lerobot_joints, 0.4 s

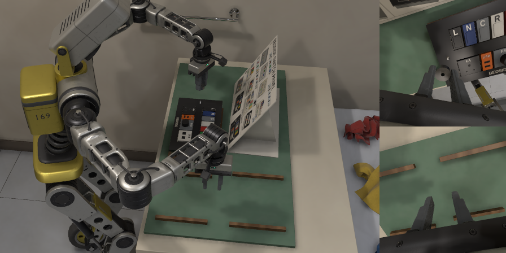R joints 91 71 -91 103 90 -90 -38, 420 -360 131, 0 0 -100, -94 34 0, 34. L joints 101 28 -103 82 -80 84 2, 510 129 149, 0 0 -100, -77 -64 -1, 26. Torso joints 403. Base. Camera 99 -1337 1311, 18 72 -67, 97 -24 1
{"right_j1.pos": 91.4, "right_j2.pos": 70.9, "right_j3.pos": -91.1, "right_j4.pos": 103.4, "right_j5.pos": 90.4, "right_j6.pos": -90.3, "right_j7.pos": -37.7, "right_grip.pos": 31, "left_j1.pos": 100.9, "left_j2.pos": 27.7, "left_j3.pos": -102.7, "left_j4.pos": 81.6, "left_j5.pos": -79.6, "left_j6.pos": 84.1, "left_j7.pos": 2.2, "left_grip.pos": 24, "t1.pos": 403.1, "forward.pos": 0.0, "left.pos": 0.0, "turn_left.pos": 0.0}

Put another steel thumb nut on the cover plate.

{"right_j1.pos": 91.3, "right_j2.pos": 70.9, "right_j3.pos": -91.1, "right_j4.pos": 103.4, "right_j5.pos": 90.4, "right_j6.pos": -90.2, "right_j7.pos": -37.7, "right_grip.pos": 31, "left_j1.pos": 100.0, "left_j2.pos": 26.6, "left_j3.pos": -102.8, "left_j4.pos": 82.4, "left_j5.pos": -80.1, "left_j6.pos": 83.0, "left_j7.pos": 4.1, "left_grip.pos": 0, "t1.pos": 403.1, "forward.pos": 0.0, "left.pos": 0.0, "turn_left.pos": 0.0}
